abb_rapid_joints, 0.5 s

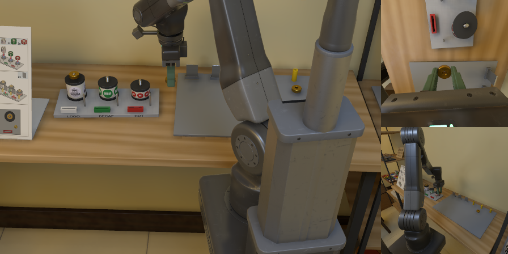R joints -28 36 94 0 50 -57, 493 159 107, 0 0 -100, 100 -9 0, 28. Torso joints 442. Base. Camera -807 298 975, 77 -12 -62, -14 -99 1
MoveAbsJ [-28.3,35.9,93.9,0.0,50.3,-56.6], vmax, fine, tool0;
g_MoveTo 28.4;
Set_torso [442.1];
Set_base [0.0,0.0,0.0];

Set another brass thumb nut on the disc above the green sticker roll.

MoveAbsJ [-37.5,46.9,73.0,0.1,59.9,-67.7], vmax, fine, tool0;
g_MoveTo 0.2;
Set_base [0.1,-0.1,0.0];
